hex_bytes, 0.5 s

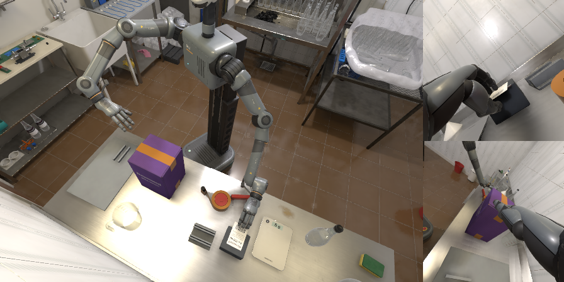R -438 856 699, 8 100 -5, 81 -10 -58, 27, tips 58 103 74, 33 140 100, 6 153 102, -22 144 97. L 205 1112 260, -32 67 -67, 29 74 60, 28, tips 17 -25 123, 25 -69 125, 6 -69 125, -15 -69 121. Base. Camera 1195, 4 83 56, 100 -4 0

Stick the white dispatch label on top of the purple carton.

800800800800800800B8C80080080080080080080080080080080080080474A92B800800800B5F800800800800800800800800800800800800800800800
